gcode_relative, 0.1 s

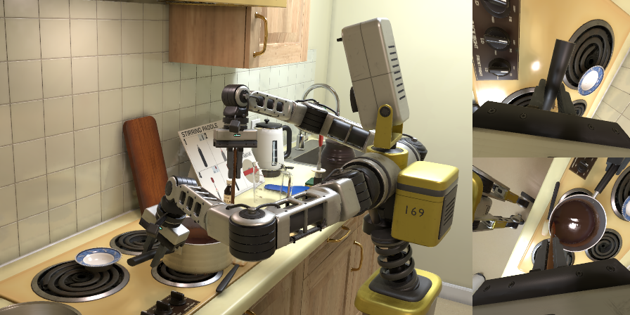R 403 138 259, -9 11 -99, 71 71 1, 9. L 465 402 93, 41 4 -91, 91 2 41, 23. Base. Camera -375 1341 673, 52 -81 -25, -83 -55 4

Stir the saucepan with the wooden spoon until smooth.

T1 G91 G1 X0.3 Y0.3 Z-2.9 A0.0 B0.0 C0.0 S0.0
T2 G91 G1 X0.0 Y0.0 Z0.0 A0.0 B0.0 C0.0 S17.3
